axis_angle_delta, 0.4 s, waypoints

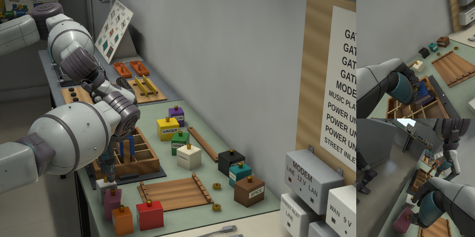R 585 -310 987, 0 0 -100, 7 100 0, 31, tips 22 32 153, 33 84 154, 10 83 155. L 677 -97 1010, 0 0 -100, -100 0 0, 6, tips 22 -45 153, 34 -72 155, 9 -71 155. Base. Camera 364 -1605 1708, 29 87 -40, 95 -32 -2

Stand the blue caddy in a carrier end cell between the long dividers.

right position: 0.0 0.0 0.0; gripper: 3.2; thumb: 0.0 0.0 0.0; index: 0.0 0.1 0.1; middle: 0.0 0.0 0.0
left position: 0.1 -0.1 -1.8; rotation: -0.79 0.18 -0.59 0.3; gripper: 0.0; thumb: 0.0 -0.4 -0.1; index: -0.1 0.2 -0.1; middle: 0.0 0.2 -0.1
base: 0.0 0.0 0.0
